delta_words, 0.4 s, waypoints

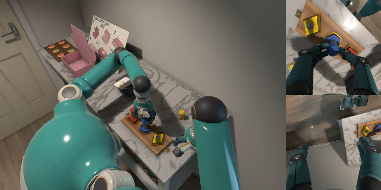R 127 561 254, 0 100 0, -52 0 85, 126, tips 0 -75 146, 12 74 147, -12 74 147. L -32 737 541, 0 100 -1, -97 0 23, 21, tips 0 20 145, 12 -18 147, -12 -19 146. Base. Camera 1702, -4 72 69, 100 6 0

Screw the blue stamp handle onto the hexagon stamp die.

R right 0i500500500m500500500 L right 1 down 2 away 2 cw 45 close 15t500483493i500514495m500512496 B500500500
